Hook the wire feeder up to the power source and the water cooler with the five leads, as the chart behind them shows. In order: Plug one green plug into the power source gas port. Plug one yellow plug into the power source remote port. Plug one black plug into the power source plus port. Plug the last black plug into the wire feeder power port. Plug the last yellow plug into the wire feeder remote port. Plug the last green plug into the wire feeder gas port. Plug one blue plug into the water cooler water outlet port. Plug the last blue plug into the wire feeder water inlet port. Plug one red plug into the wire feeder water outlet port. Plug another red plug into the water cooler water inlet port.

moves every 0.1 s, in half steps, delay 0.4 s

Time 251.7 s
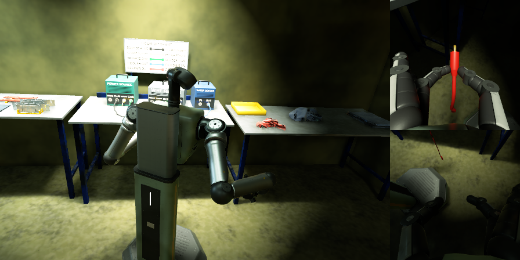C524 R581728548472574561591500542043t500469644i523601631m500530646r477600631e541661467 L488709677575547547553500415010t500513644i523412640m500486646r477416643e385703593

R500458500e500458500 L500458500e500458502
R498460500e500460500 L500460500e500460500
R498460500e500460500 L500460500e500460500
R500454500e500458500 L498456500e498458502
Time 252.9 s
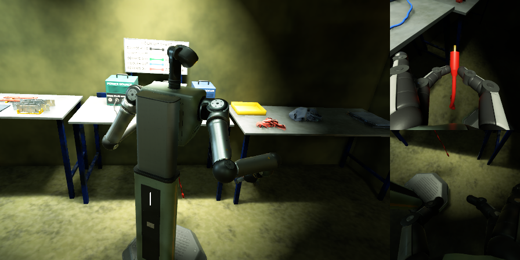C524 R581701548472574561591500542043t500469644i523601631m500530646r477600631e541634467 L488683677575547547553500415010t500513644i523412640m500486646r477416643e385676593

R500458500e500458500 L500458500e500458502
R500456500e500458500 L500458500e500458502
R500458500e500460500 L498458500e500458502
R498458500e500460500 L498458500e500458500
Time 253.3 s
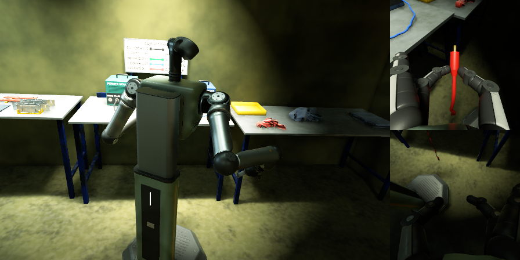C524 R581692548472574561591500542043t500469644i523601631m500530646r477600631e541625467 L488673677575547547553500415010t500513644i523412640m500486646r477416643e385667593

R498458500e500460500 L500458500e500458502
R500458500e500458500 L500458500e500458502
R500460500e500458500 L498460500e500460500
R498458500e500460500 L498460500e500460500
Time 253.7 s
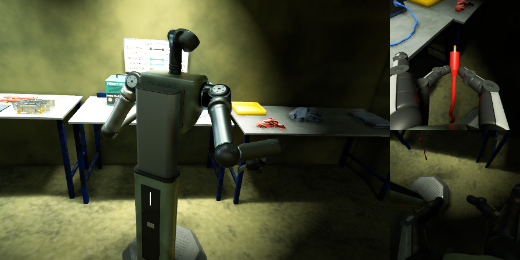C524 R581683548472574561591500542043t500469644i523601631m500530646r477600631e541616467 L488664677575547547553500415010t500513644i523412640m500486646r477416643e385658593

R498458500e500460500 L500458500e500460502
R500460500e500460500 L500458500e500458502
R500462500e500460500 L498460500e500458500
R500464500e500460500 L498464500e501458496
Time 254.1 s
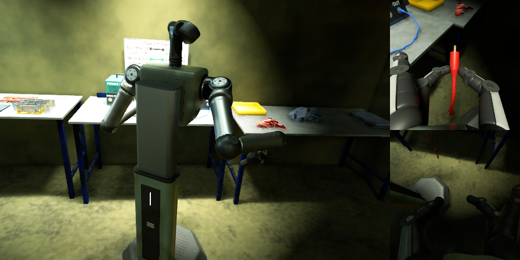C524 R581674548472574561591500542043t500469644i523601631m500530646r477600631e541607467 L488655677575547547553500415010t500513644i523412640m500486646r477416643e385649593

R498468500e500464502 L498470500e503460491
R498476500e500472502 L500476498e501470494
R498482500e500482500 L500482498e500482500
R500488500 L498490500e500492502
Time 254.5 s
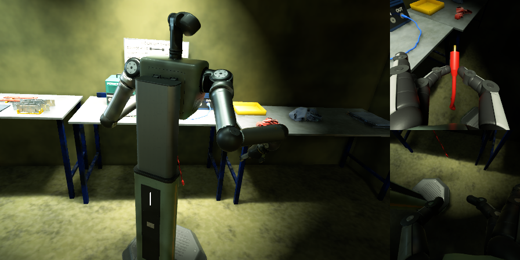C524 R581665548472574561591500542043t500469644i523601631m500530646r477600631e541598467 L488647677575547547553500415010t500513644i523412640m500486646r477416643e385640593

L498494500
hold
hold
hold
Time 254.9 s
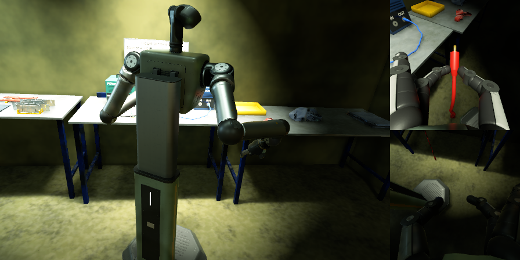C524 R581661548472574561591500542043t500469644i523601631m500530646r477600631e541594468 L488642676575547547553500415010t500513644i523412640m500486646r477416643e386636592

hold
hold
hold
hold
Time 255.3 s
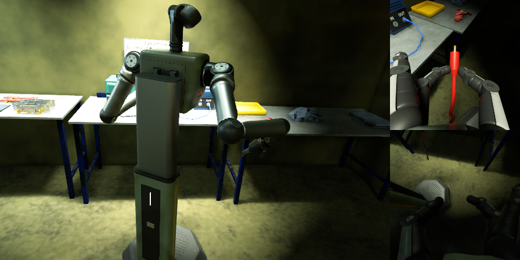C524 R581661548472574561591500542043t500469644i523601631m500530646r477600631e541594468 L488642677575547547553500415010t500513644i523412640m500486646r477416643e386636592

hold
hold
hold
hold
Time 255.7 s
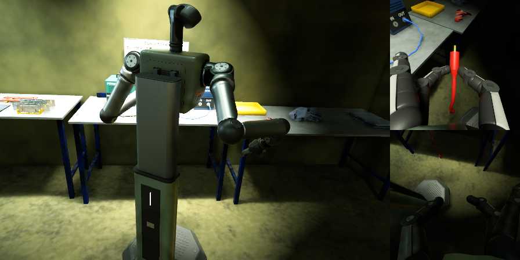C524 R581661548472574561591500542043t500469644i523601631m500530646r477600631e541594468 L488642677575547547553500415010t500513644i523412640m500486646r477416643e386636592

hold
hold
hold
hold
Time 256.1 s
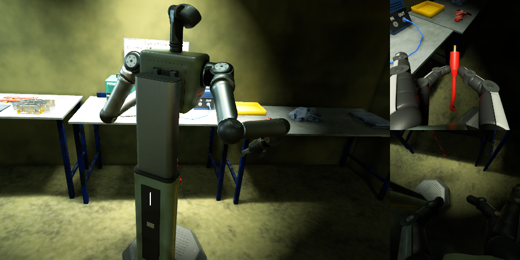C524 R581661548472574561591500542043t500469644i523601631m500530646r477600631e541594468 L488642677575547547553500415010t500513644i523412640m500486646r477416643e386636592

hold
Lt500476487m500540474
hold
hold
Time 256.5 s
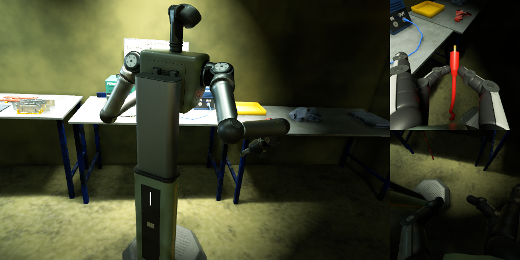C524 R581661548472574561591500542043t500469644i523601631m500530646r477600631e541594468 L488642677575547547553500415010t500513644i523412640m500486646r477416643e386636592

hold
hold
hold
hold
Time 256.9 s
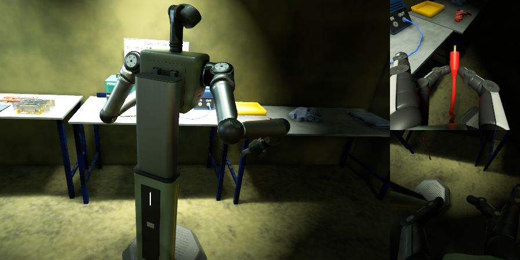C524 R581661548472574561591500542043t500469644i523601631m500530646r477600631e541594468 L488642677575547547553500415010t500513644i523412640m500486646r477416643e386636592

hold
hold
hold
hold
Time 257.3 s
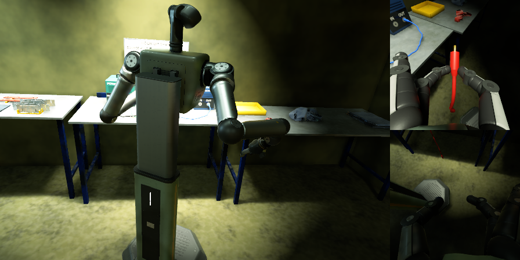C524 R581661548472574561591500542043t500469644i523601631m500530646r477600631e541594468 L488642677575547547553500415010t500513644i523412640m500486646r477416643e386636592

hold
hold
hold
hold
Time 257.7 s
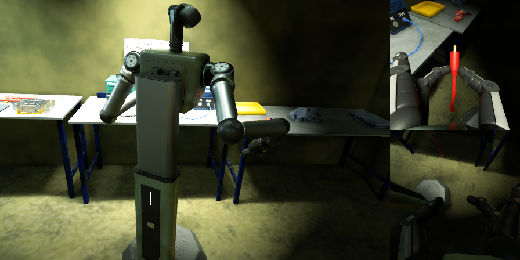C524 R581661548472574561591500542043t500469644i523601631m500530646r477600631e541594468 L488642677575547547553500415010t500513644i523412640m500486646r477415643e386636592

hold
hold
hold
hold
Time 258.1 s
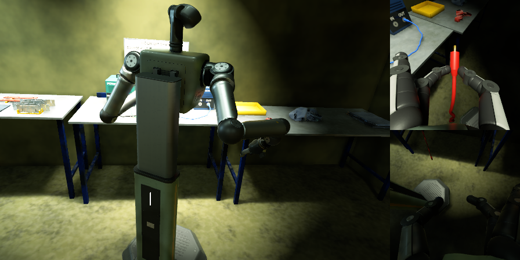C524 R581661548472574561591500542043t500469644i523601631m500530646r477600631e541594468 L488642677575547547553500415010t500513644i523412640m500486646r477415643e386636592

hold
hold
hold
hold
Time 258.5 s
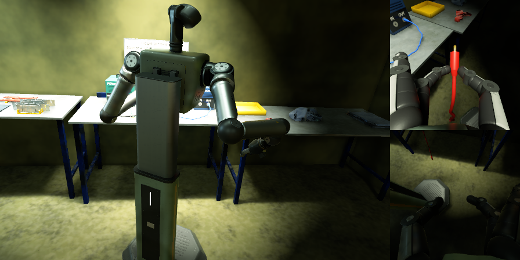C524 R581661548472574561591500542043t500469644i523601631m500530646r477600631e541594468 L488642677575547547553500415010t500513644i523412640m500486646r477415643e386636592

hold
hold
hold
hold
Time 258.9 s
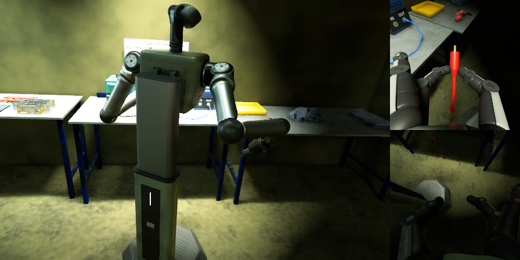C524 R581661548472574561591500542043t500469644i523601631m500530646r477600631e541594468 L488642677575547547553500415010t500513644i523412640m500486646r477415643e386636592

hold
hold
hold
hold
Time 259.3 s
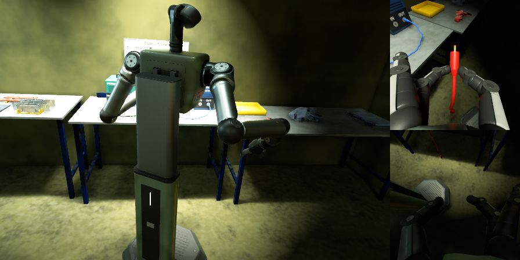C524 R581661548472574561591500542043t500469644i523601631m500530646r477600631e541594468 L488642677575547547553500415010t500513644i523412640m500486646r477415643e386636592

hold
hold
L525470504502502498500
L552438508503504493500
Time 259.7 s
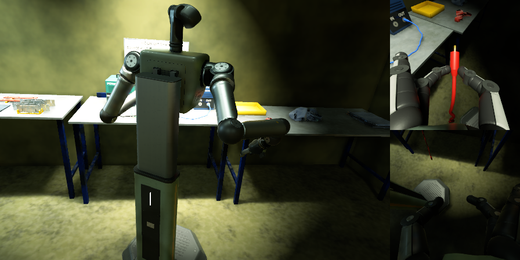C524 R581661548472574561591500542043t500469644i523601631m500530646r477600631e541594468 L488642677575547547553500415010t500513644i523412640m500486646r477415643e386636592

L564426508505506491500
L564428508505506491500
L562428506505506493500
L560426506505506493500
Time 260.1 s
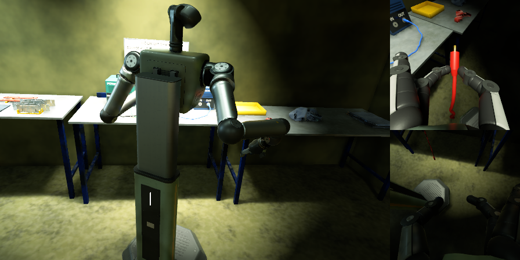C524 R581660547472574561591500542043t500469644i523601631m500530646r477600631e541594468 L492637677576545547552500415010t500513644i523412640m500486646r477415643e389637598

L562426506505508491500
L562428506503508491500
L560428506503506491500
L560428506505506491500
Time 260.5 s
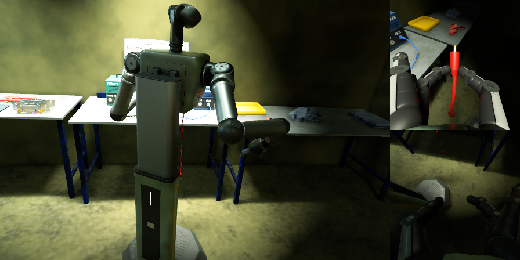C524 R582661548472574561591500542043t500469644i523601631m500530646r477600631e541594468 L506621678580539545549500413010t500513644i523412640m500486646r477415643e399639615

L560428506505506491500
L560426506505506491500
L560426506505506491500
L560426504505506491500
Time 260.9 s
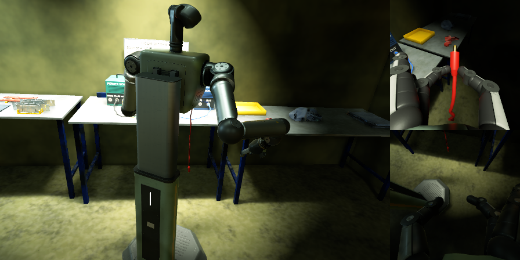C524 R582661548472574561591500542043t500469644i523601631m500530646r477600631e541594468 L520606680585532542544500410010t500513644i523412640m500486646r477415643e412636632

L560428504505506491500
L560426506505506491500
L560426504505506491500
L560424504505506491500
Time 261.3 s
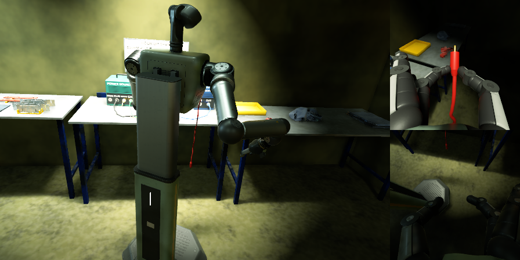C524 R582661548472574561591500542043t500469644i523601631m500530646r477600631e541594468 L534590682589525539540500408010t500513644i523412640m500486646r477415643e427630644

L560426504505506491500
L558426505507506491500
L558426505507506491500
L558426505505506491500
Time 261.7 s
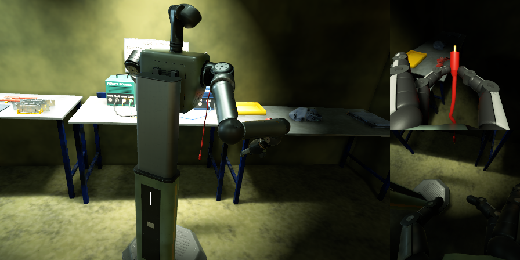C524 R582661548472574561591500542043t500469644i523601631m500530646r477600631e541594468 L547576683591519536537501407010t500513644i523412640m500486646r477415643e438625651

L558426505505506491500
L558426505505504491500
L558428505505504491500
L558426505505506491500
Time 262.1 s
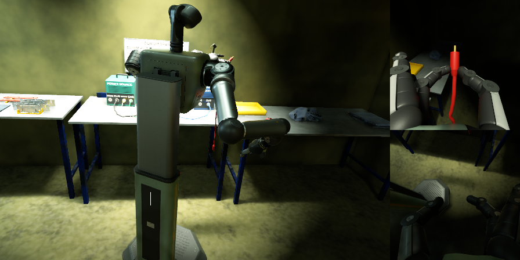C524 R582661548472574561591500542043t500469644i523601631m500530646r477600631e541594468 L563558684594511532531502405010t500513644i523412640m500486646r477415642e455613657

L558426507505506491500
L558424507504506489500
L556428505505504491500
L556426505505504491500
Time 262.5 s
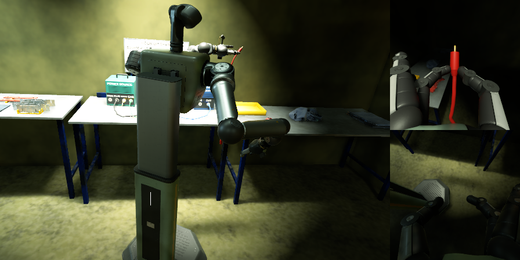C524 R582661548472574561591500542043t500469644i523601631m500530646r477600631e541593468 L577542686596504528528504404010t500513644i523412640m500486646r477415642e467602659

L558424505505506491500e537430502
L554430505505506491500e534432498
L531458503503502493500e522460496
L506484499e506488499
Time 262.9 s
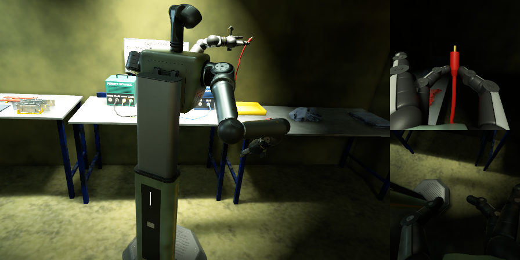C524 R582661548472574561591500542043t500469644i523601631m500530646r477600631e541593468 L589528687597498524524505403010t500513644i523412640m500486646r477415642e474592660

R496498499
hold
hold
hold
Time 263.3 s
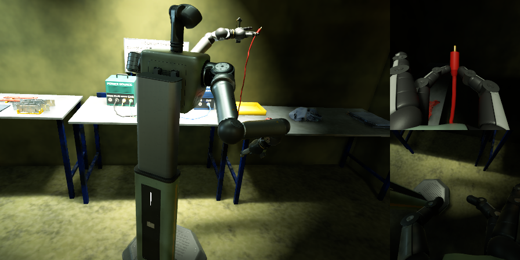C524 R582661548472574561591500542043t500469644i523601631m500530646r477600631e541594467 L601515688598492520521507402010t500513644i523412640m500486646r477415642e481579660

hold
L495496495
hold
hold
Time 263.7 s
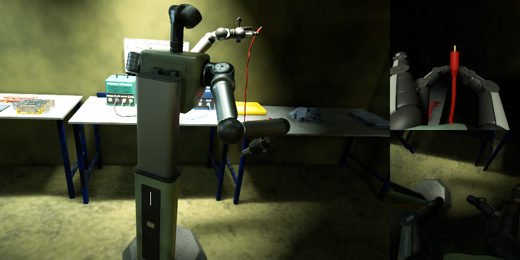C524 R581661548472574561591500542043t500469644i523601631m500530646r477600631e541593467 L600515688598492520521506402010t500513644i523412640m500486646r477415642e481579660

L494496499
hold
B502501502
B509503510
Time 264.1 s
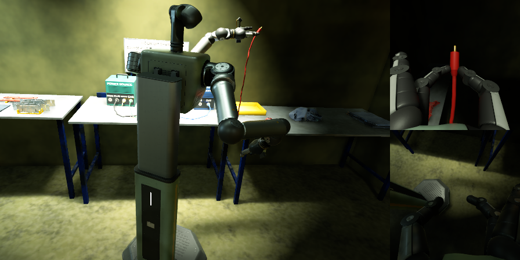C524 R582661548472574561591500542043t500469644i523601631m500530646r477600631e541593467 L600515688598492520521506402010t500513644i523412640m500486646r477414642e481579660

B519506522
B530511535
B540515546
B547518555
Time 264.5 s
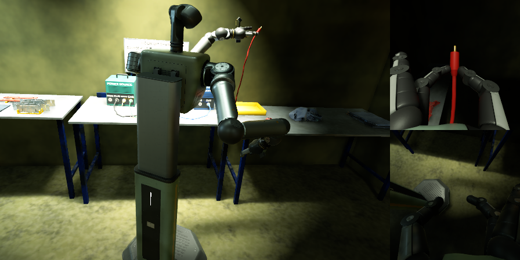C524 R582661549472574561590500543043t500469644i523601631m500530646r477600631e542594470 L599514688597492521522507403010t500513644i523412640m500486646r477414642e480579662

B552520561
B555522565
B555522566
B555522566
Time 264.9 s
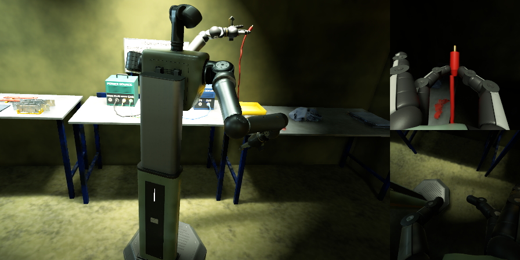C524 R582661570466574558586500551043t500469644i523601631m500530646r477600631e549594487 L587514711595492530531507405010t500513644i523412640m500486646r477414642e471579673

B553521562
B547518555
B540515547
B531512538
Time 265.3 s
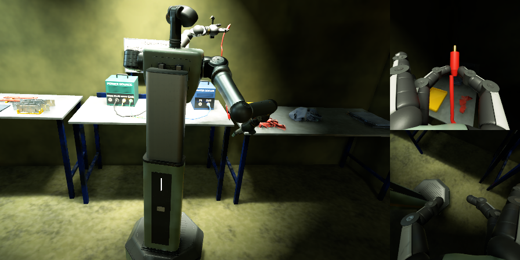C524 R575661623454574549573500569043t500469644i523601631m500530646r477600631e562593539 L549515762586492550551506414010t500513644i523412640m500486646r477414642e441579700

B522508526
B511503513
hold
hold
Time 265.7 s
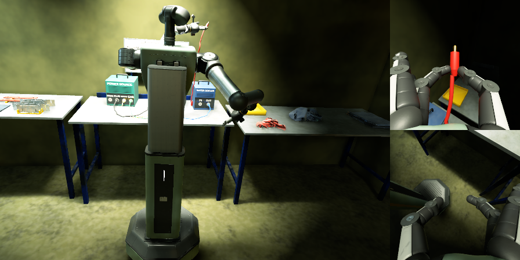C524 R564661656448574541562500578043t500469644i523601631m500530646r477600631e564593565 L517515790578492562562506422010t500513644i523412640m500486646r477414642e424579711

hold
hold
hold
hold
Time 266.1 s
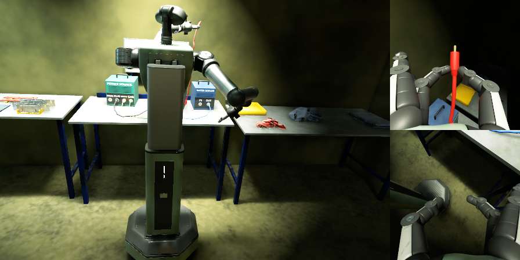C524 R559661667446574539558500581043t500469644i523601631m500530646r477600631e563593576 L506515797575492566566506425010t500513644i523412640m500486646r477414642e417579715

hold
L501496492
hold
hold
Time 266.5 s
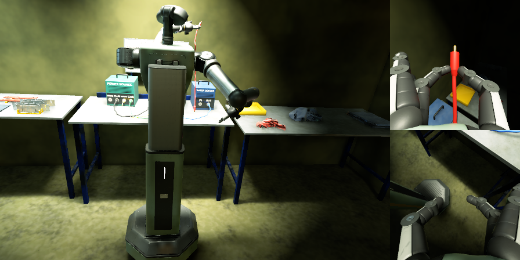C524 R560661666446574539558500581043t500469644i523601631m500530646r477600631e564594576 L507515797575492566566506425010t500513644i523412640m500486646r477414642e417579714

hold
hold
hold
hold
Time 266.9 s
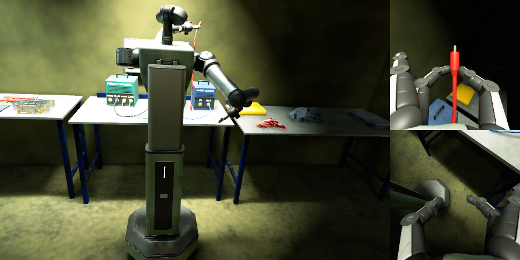C524 R560661666446574539558500581043t500469644i523601631m500530646r477600631e564593576 L507515797575492566566507425010t500513644i523412640m500486646r477414642e417579715

hold
hold
hold
hold
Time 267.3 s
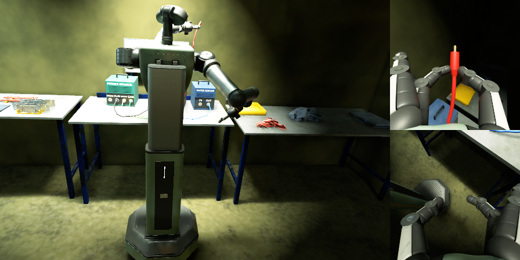C524 R560661666446574539558500581043t500469644i523601631m500530646r477600631e564594576 L507515797575492566566506425010t500513644i523412640m500486646r477414642e417579715

hold
R498498498
hold
hold
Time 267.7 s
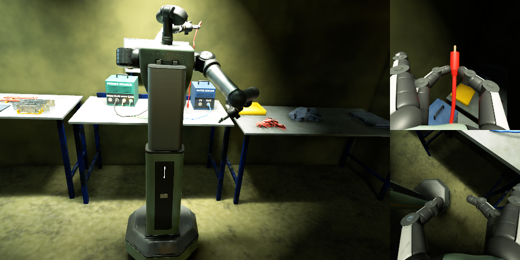C524 R560661666446574539558500581043t500469644i523601631m500530646r477600631e564593576 L507515797575492566566507425010t500513644i523412640m500486646r477414642e417579714

hold
hold
hold
hold
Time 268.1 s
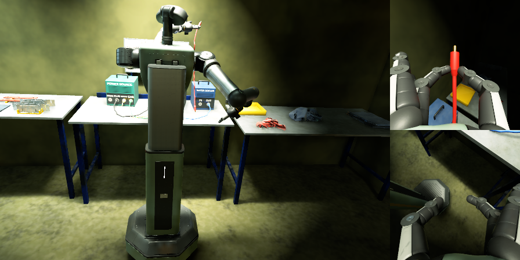C524 R560661666446574539558500581043t500469644i523601631m500530646r477600631e564594576 L507515797575492566566506425010t500513644i523412640m500486646r477414642e417579714

hold
hold
hold
hold
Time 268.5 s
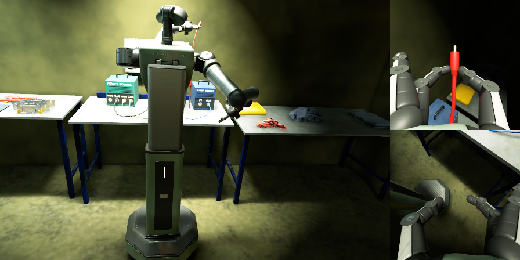C524 R560661666446574539558500581043t500469644i523601631m500530646r477600631e564594576 L507515797575492566566506425010t500513644i523412640m500486646r477414642e417579714

hold
hold
hold
hold
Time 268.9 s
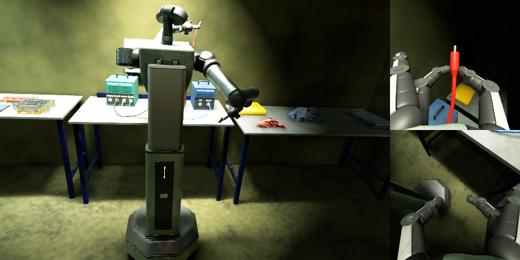C524 R560661666446574539558500581043t500469644i523601631m500530646r477600631e564594576 L507515797575492566566506425010t500513644i523412640m500486646r477414642e417579714

hold
hold
hold
hold
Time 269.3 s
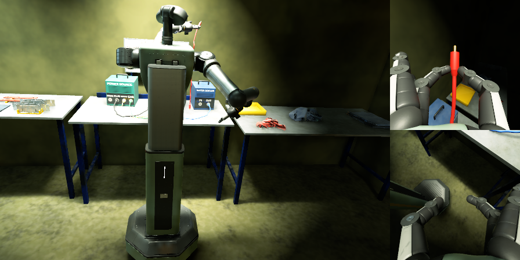C524 R560661666446574539558500581043t500469644i523601631m500530646r477600631e564594576 L507515797575492566566506425010t500513644i523412640m500486646r477414642e417579714

hold
hold
hold
hold
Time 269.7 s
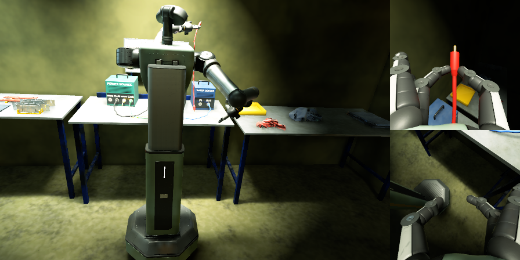C524 R560661666446574539558500581043t500469644i523601631m500530646r477600631e564594576 L507515797575492566566506425010t500513644i523412640m500486646r477414642e417579714

hold
hold
hold
hold
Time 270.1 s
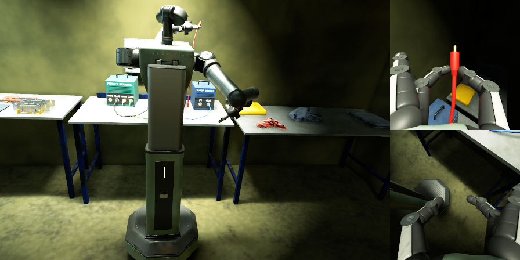C524 R560661666446574539558500581043t500469644i523601631m500530646r477600631e564594576 L507515797575492566566506425010t500513644i523412640m500486646r477414642e417579714

hold
hold
hold
L500512502
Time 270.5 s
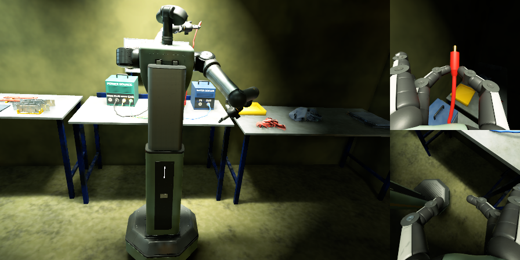C524 R560661666446574539558500581043t500469644i523601631m500530646r477600631e564594576 L507515797575492566566506425010t500513644i523412640m500486646r477414642e417579714

L503526508
L504534510
L504534510
L504534510
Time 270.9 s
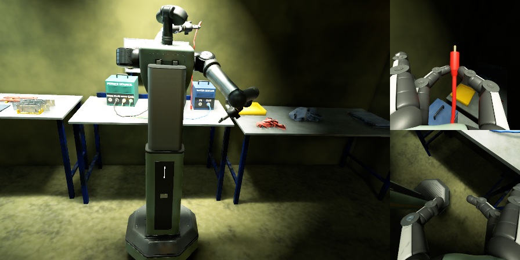C524 R560661666446574539558500581043t500469644i523601631m500530646r477600631e564593576 L507515797575492566566507425010t500513644i523412640m500486646r477414642e417580714

L503530508
L503522504
L500512500
L500508498
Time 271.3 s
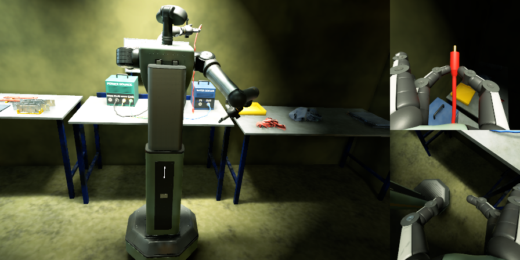C524 R560661666446574539558500581043t500469644i523601631m500530646r477600631e564594576 L509523800575492566566507425010t500513644i523412640m500486646r477414642e417584713

L498506498
L498504498
L498504498
L498506498
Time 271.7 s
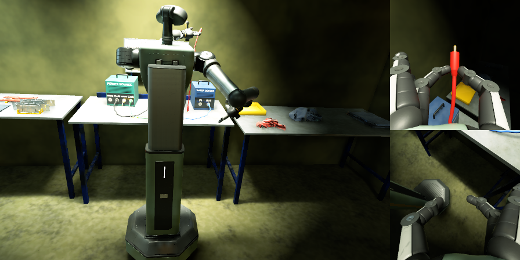C524 R560661666446574539558500581043t500469644i523601631m500530646r477600631e564593576 L510527802575492566566507425010t500513644i523412640m500486646r477414642e418586712

L498506498
L500506498
L500504498
L500502498
